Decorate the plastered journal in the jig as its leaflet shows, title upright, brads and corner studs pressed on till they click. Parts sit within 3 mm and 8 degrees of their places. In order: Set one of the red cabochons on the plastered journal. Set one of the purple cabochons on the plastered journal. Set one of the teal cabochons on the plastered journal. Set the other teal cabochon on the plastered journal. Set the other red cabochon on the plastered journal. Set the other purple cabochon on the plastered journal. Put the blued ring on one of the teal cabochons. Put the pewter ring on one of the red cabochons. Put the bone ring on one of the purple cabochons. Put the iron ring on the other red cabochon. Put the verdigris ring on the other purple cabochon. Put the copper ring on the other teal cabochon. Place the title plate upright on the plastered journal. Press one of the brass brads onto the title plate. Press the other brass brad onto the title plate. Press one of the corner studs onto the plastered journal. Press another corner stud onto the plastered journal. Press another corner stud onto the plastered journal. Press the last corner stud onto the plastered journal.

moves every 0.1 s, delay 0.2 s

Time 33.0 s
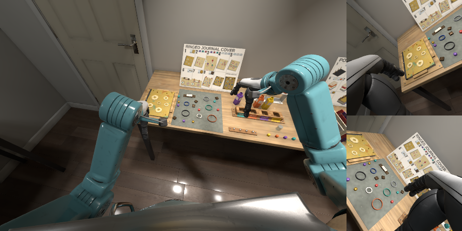C552 R567593338500600500489500599096t515488623i521606624m504606625e605591271 L475603320500600500511500401096t515512623i521394624m504394625e445607258 E494552

hold
Lm500502500
Li498500500m500519499
Li496500500m500544485
Li495500500m501554462
Lm502540457
Li498500500m502517470
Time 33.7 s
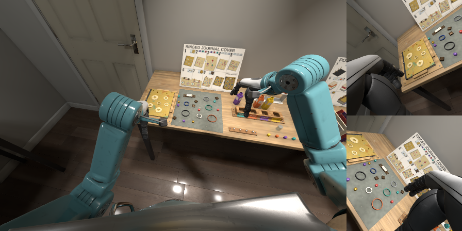C552 R567593338500600500489500599096t515488623i521606624m504606625e605591271 L475603320500600500511500401080t515512623i517394624m504440608e445607258 E494552

Lm501504488
Lm500501494
Li500501500m500500495
R501500494e506498496 L496500499t500494501i500506501
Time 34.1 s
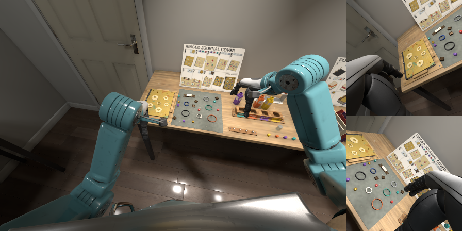C552 R567593338500600500489500599096t515488623i521606624m504606625e605591271 L475603320500600500511500401072t515512623i516395624m506457578e445607257 E494552

R502500485e515494489 L490500497t500489501i500511501
R502500479e517493485 L481500495t500488501i500514498
R502500479e516493484 L473500493t500490499i500514492e479503493
R501500485e512494489 L468500492t500490493i500513484e467500495
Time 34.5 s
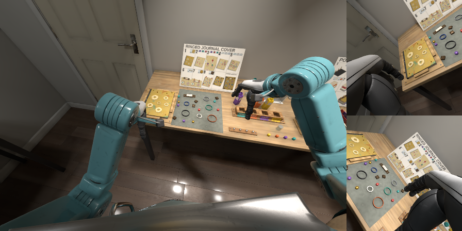C552 R567593333500600500489500599096t515488623i521606624m504606625e610589267 L471603319500600500511500401055t515502624i516407625m506456574e443608256 E494552

R501500493 L468500493t500488486i500511486e459497497
L473500494t501489484i501510491e465496496
L481500495t500490489i501510498e478498495
L490500497t501488495i501506500
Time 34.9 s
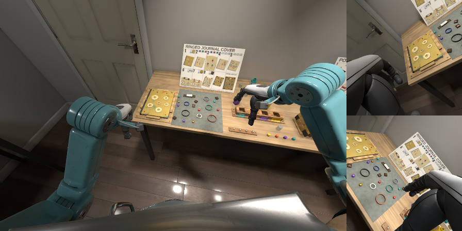C552 R568593329500600500489500599096t515488623i521606624m504606625e613588264 L459603316500600500511500401032t516487612i516424608m506456574e428607254 E494552

L496500499t501490498i501505500
Lt500500499i501504499
Lt500498498i501508496m500500497
Lt500501500i500501500m500500501
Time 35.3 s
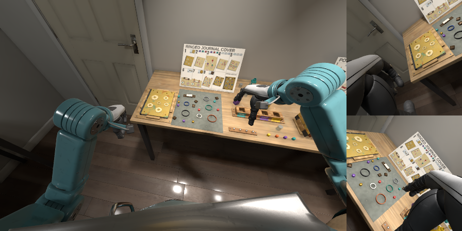C552 R568593329500600500489500599096t515488623i521606624m504606625e613588264 L456603315500600500510500401017t517476607i517432608m506456574e426607253 E494552

Lt500497500i499498501m500500501
Lt500498500i500500501m500500501 E503500
Lt501492498i501507497m500500497 E521500
Lt501487495i502512494 E551499
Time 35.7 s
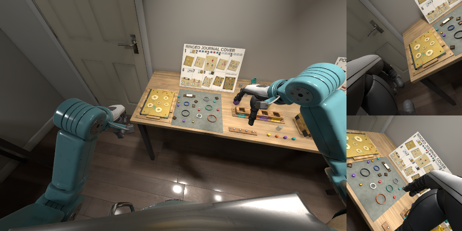C552 R568593329500600500489500599096t515488623i521606624m504606625e613588264 L456603315500600500511500401015t517475606i517434607m506457574e426607253 E494552

Lt502488496i502510495m500500497 E584499
Lt501491497i501505498m500500497 E608498
Lt501495499m500500497 E616498
Lt500498500i500500501m500500497 E605499
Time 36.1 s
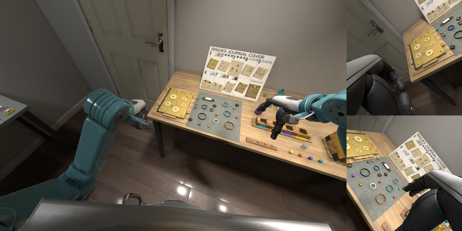C551 R578594316500600500507500600096t515488623i521606624m504606625e611588244 L465604321500600500493500400000t518462602i520445602m506457570e425608266 E511551

Lm500500497 E578499
Lm500500497
Lm500500497
hold
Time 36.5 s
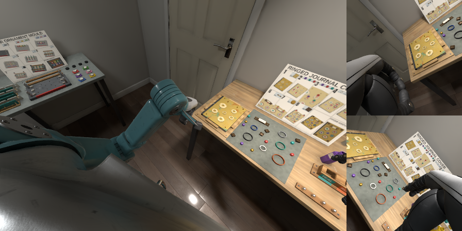C551 R613592274500600500550500587096t515488623i521606624m504606625e611587195 L514602329500600500450500413000t518460602i520445603m506457566e453606296 E533551

Lm500499498
hold
Lm500499499
hold
Lt499509505i498493505m500501511
Lt499513505i498488505
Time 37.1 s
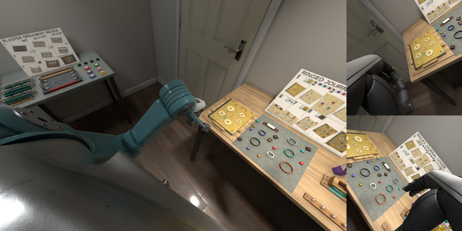C551 R616591265500600500556500583096t515488623i521606624m504606625e609585186 L522601326500600500444500417000t518460602i520445603m506455563e459605299 E534551

Li498489503
Lt500507502
Lt500503500
B503497497
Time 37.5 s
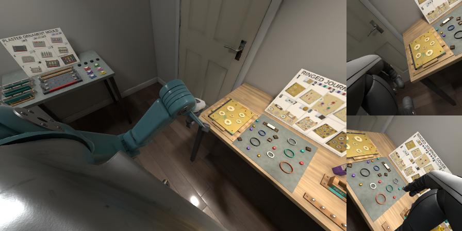C551 R616591265500600500556500583096t515488623i521606624m504606625e609585186 L522601326500600500444500417013t517472607i517433608m506457574e459605299 E534551

B509490490
B516481482
B522472474
B528464467
